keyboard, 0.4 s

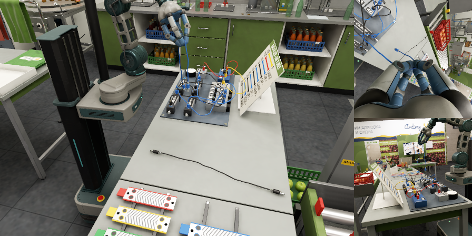R 18 331 988, 39 76 -52, -25 -46 -85, 1, tips 0 -9 161, 11 0 161, 0 11 160, -11 0 160. Base. Camera 1584, 0 59 81, 100 1 0

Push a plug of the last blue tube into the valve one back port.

> x1
